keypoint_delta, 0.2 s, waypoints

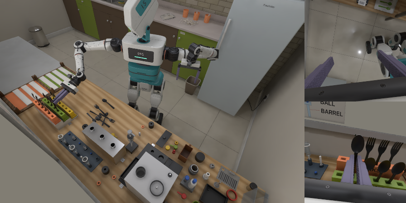R -661 830 714, -54 26 -80, -83 -1 56, 8. L 291 752 905, 0 100 0, -97 0 24, 128. Base. Camera 1016, 3 75 66, 100 -4 0

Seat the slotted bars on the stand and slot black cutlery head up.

R501519499494499505506499496 L500500499 B500500500
